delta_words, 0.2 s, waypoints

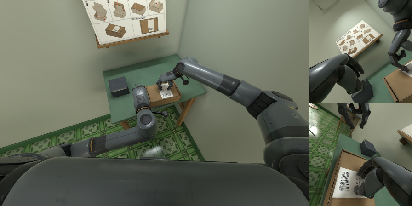R 68 560 463, -1 100 1, -99 -1 16, 30, tips 16 24 124, 26 70 124, 6 71 125, -13 40 67. L -71 470 354, -19 74 64, 22 67 -71, 19, tips 16 -29 123, 25 -65 125, 6 -65 125, -13 -40 66. Base. Head 2 58. Camera 1446, 0 85 53, 100 0 0

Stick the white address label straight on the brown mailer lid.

R right 8 down 9 near 17 tipnear 1 tipright 1 close 1t501501500i500500500m500498501r500500500 L right 1 away 1 open 1t500499500i500500499m500501500r500500499 B500500500 E499500
